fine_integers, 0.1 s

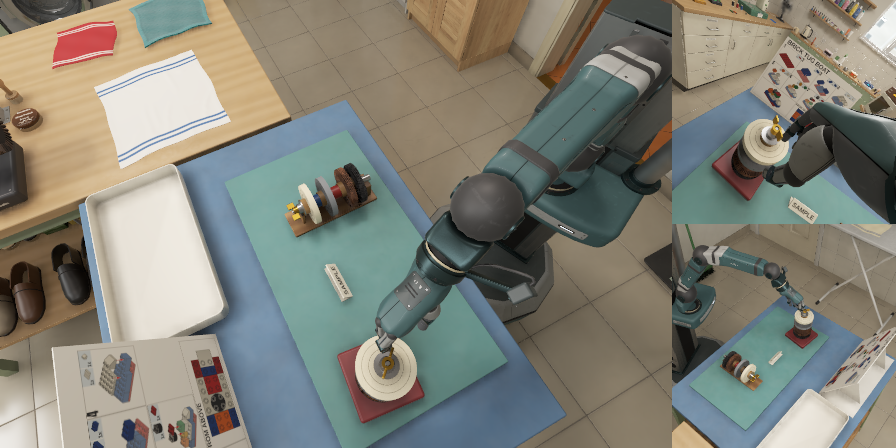R 692 -33 1086, 5 16 -99, 95 -31 0, 30, tips 16 16 124, 15 78 125, 6 43 74. Base. Camera 820 -22 1647, -31 -34 -89, -67 74 -4
69171,-3318,108623,-24537,-17812,-2123,2991,1559,1580,12414,1460,7809,12521,636,4332,7369,0,0,0

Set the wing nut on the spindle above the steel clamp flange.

69946,-3731,108613,-24616,-17713,-2126,2779,1564,1570,12413,1545,7348,12524,638,4348,7306,-4,0,3
